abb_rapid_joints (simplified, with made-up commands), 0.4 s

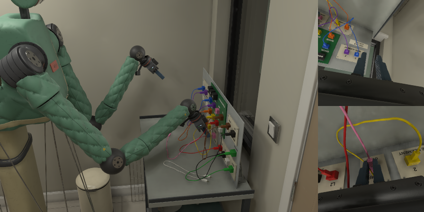R joints 33 6 -38 83 5 -79 37, 902 17 87, 54 0 -84, 0 100 0, 11. L joints 15 -5 7 134 -10 -105 -2, 682 303 336, 65 14 -74, -21 98 0, 24. Torso joints 915. Base. Camera 501 -1434 983, 8 90 -44, 99 -10 -2
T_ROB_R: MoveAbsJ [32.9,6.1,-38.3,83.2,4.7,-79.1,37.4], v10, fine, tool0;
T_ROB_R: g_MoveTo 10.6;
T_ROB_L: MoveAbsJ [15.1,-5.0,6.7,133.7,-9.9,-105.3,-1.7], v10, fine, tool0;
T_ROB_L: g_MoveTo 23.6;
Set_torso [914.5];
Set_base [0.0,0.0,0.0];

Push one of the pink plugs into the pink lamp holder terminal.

T_ROB_R: MoveAbsJ [33.5,5.7,-38.3,81.7,4.7,-78.2,37.2], v20, fine, tool0;
T_ROB_R: g_MoveTo 0.5;
T_ROB_L: MoveAbsJ [15.1,-5.0,6.7,133.5,-9.9,-105.2,-1.6], v10, fine, tool0;
Set_base [0.1,0.0,0.0];
